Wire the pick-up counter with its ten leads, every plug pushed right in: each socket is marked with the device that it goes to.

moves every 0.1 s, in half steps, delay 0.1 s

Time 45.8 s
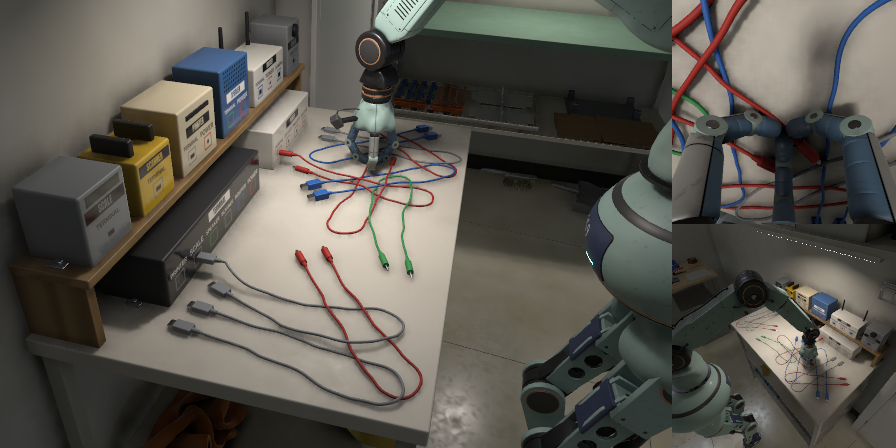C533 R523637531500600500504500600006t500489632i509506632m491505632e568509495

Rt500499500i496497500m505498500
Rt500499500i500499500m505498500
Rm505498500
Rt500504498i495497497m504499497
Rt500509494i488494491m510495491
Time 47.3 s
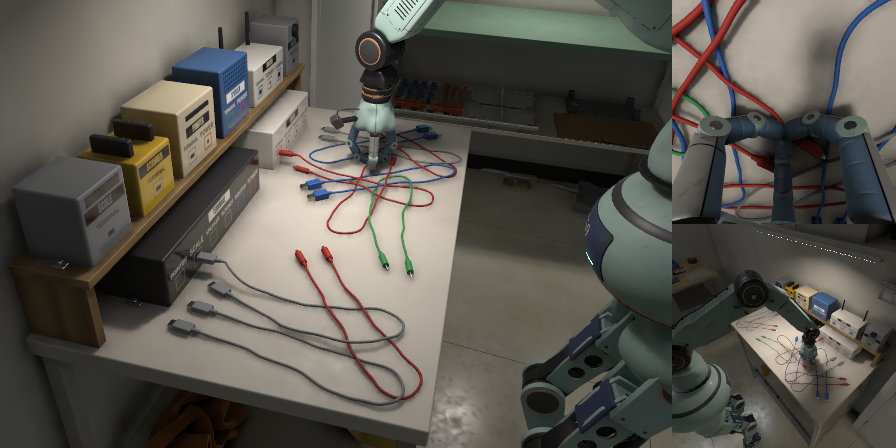C533 R523636531500600500504500600001t500491632i508504632m493503632e569508495

R498458490
R501464491
R501480496
hold
hold
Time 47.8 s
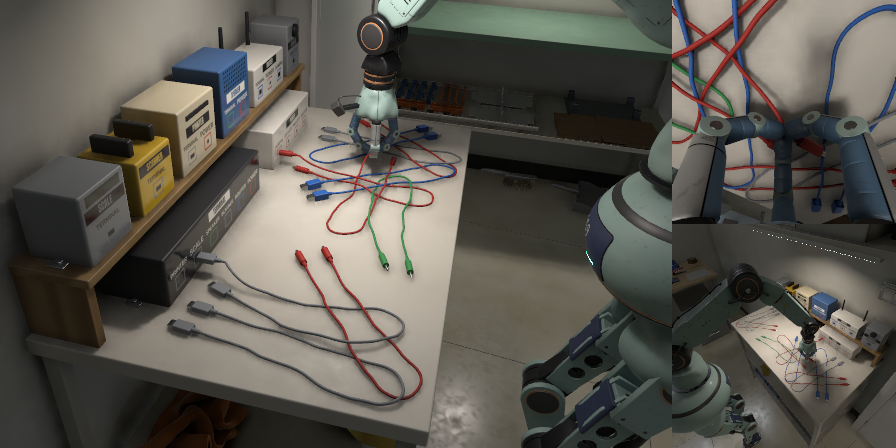C533 R523629529500600500504500600001t500491632i508504632m493503632e571504493

hold
R498496501500492500500
R494492500500482500500t500517486i476487476m523488476
R484494502500464500500t500521481i473484468m527486468
R476496504501444502500t500521480i472484467m528485467
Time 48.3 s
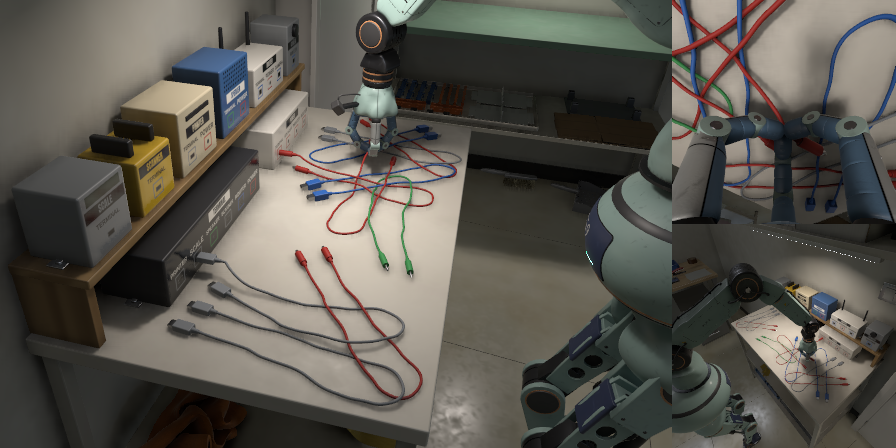C533 R522628529500600500494500600000t500492631i507504632m493503631e570504492

R470500507501432502500t500521480
R470504505501426502500
R470506505501426502500
R468504505503426501500
R468506505503422501500t500521480
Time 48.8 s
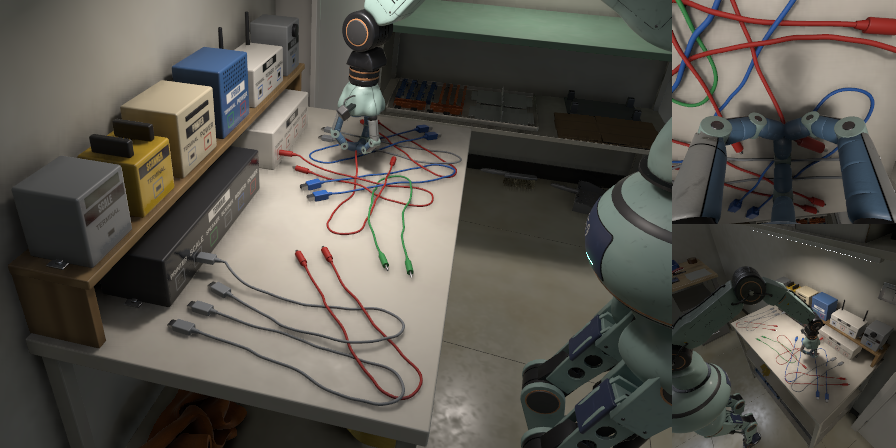C533 R514628531498600500434499575000t500492631i507504631m493502631e567509493

R468504505501426502500
R464506507501432502500
R458508507503442501500
R453512511503464501500
R449514512501482502500t500520482i474485470m527486470
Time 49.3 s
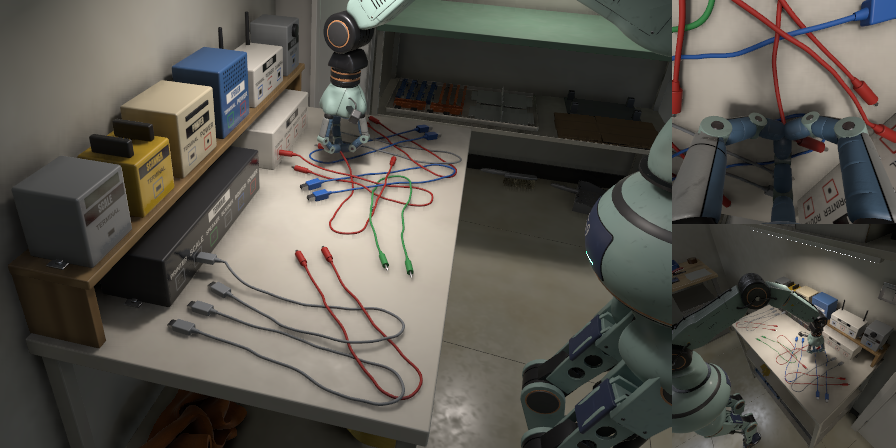C533 R504630533497600501403497523000t500492631i507504631m493502631e563517494

R459514511t500517485i477486476m524488476
R473508508t500514489i480488482m521490482
R486504503t500511492i484491487m517492487
Rt500511492i485491487m516493487
Ri484491487
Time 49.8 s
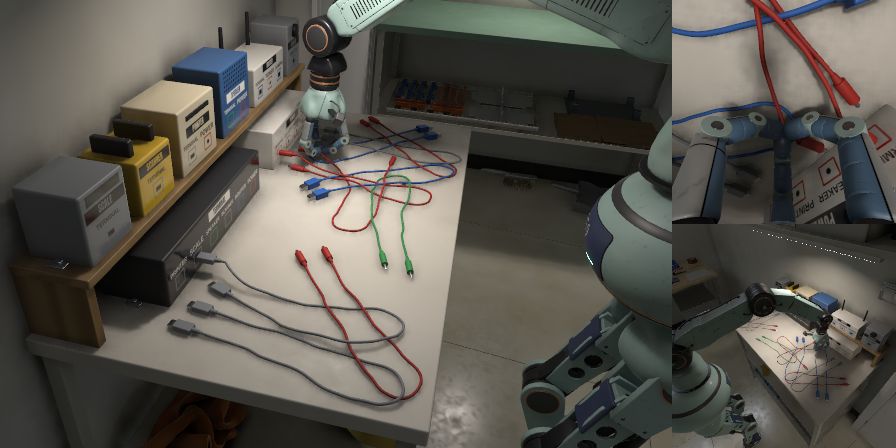C533 R496633535496600500402496518000t500492632i507504632m493502632e560525494

Rm517492486
R499498503
R495492508500504500500
R490488514500508500500i484491486
R489486517500510500500
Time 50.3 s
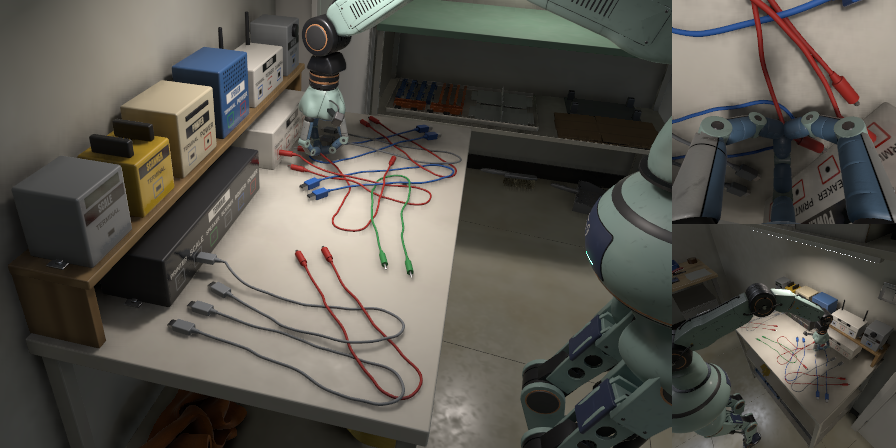C533 R495631536496600500402496520000t500492633i507504633m493502633e560526495

R490486514500508500500
R495492508500506500500
R499498503
hold
hold
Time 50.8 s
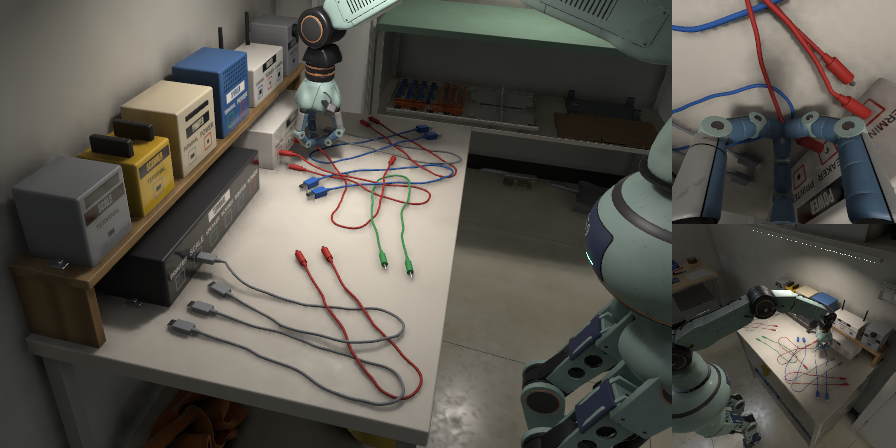C533 R493629538496600501403496525000t500492633i507504633m493502633e560527496

hold
R497504503501498502500
R496508506501496502500
R496508506
R494506506
R494506506
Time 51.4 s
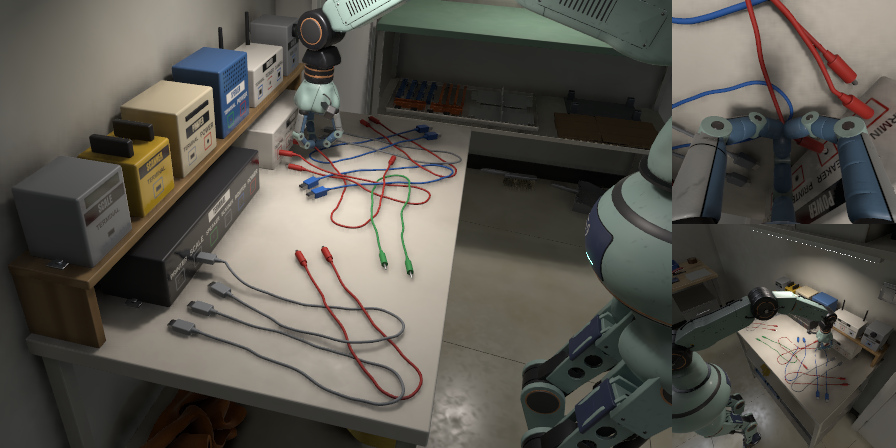C533 R492631540496600501403496524000t500492633i507504633m493502633e560529496

R496508506
R496504506
R495504504
Rt500514489i481489483m520491483
Rt500516487i479488479m522489479
